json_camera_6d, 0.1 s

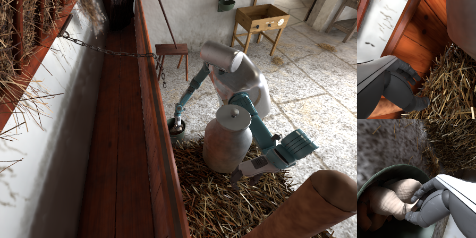R -27 67 1737, -33 44 83, 22 90 -39, 24, tips 15 27 124, 21 67 126, 4 65 125. L 229 225 596, -4 82 57, 99 -3 11, 42, tips 15 -19 124, 21 -75 125, 4 -76 125. Camera 1588, -5 -64 -77
{"right": {"position": [-0.027, 0.067, 1.737], "rotation": [0.916, -0.059, 0.396, 0.224, 0.895, -0.385], "gripper": 0.024, "thumb": [0.015, 0.027, 0.124], "index": [0.021, 0.067, 0.126], "middle": [0.004, 0.065, 0.125]}, "left": {"position": [0.229, 0.225, 0.596], "rotation": [-0.105, -0.574, 0.812, 0.994, -0.028, 0.109], "gripper": 0.042, "thumb": [0.015, -0.019, 0.124], "index": [0.021, -0.075, 0.125], "middle": [0.004, -0.076, 0.125]}}

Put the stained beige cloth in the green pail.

{"right": {"position": [-0.027, 0.066, 1.737], "rotation": [0.916, -0.060, 0.396, 0.226, 0.895, -0.385], "gripper": 0.029, "thumb": [0.015, 0.026, 0.124], "index": [0.021, 0.066, 0.125], "middle": [0.004, 0.072, 0.125]}, "left": {"position": [0.228, 0.225, 0.596], "rotation": [-0.105, -0.573, 0.812, 0.994, -0.028, 0.109], "gripper": 0.042, "thumb": [0.015, -0.019, 0.124], "index": [0.021, -0.075, 0.125], "middle": [0.004, -0.075, 0.125]}}
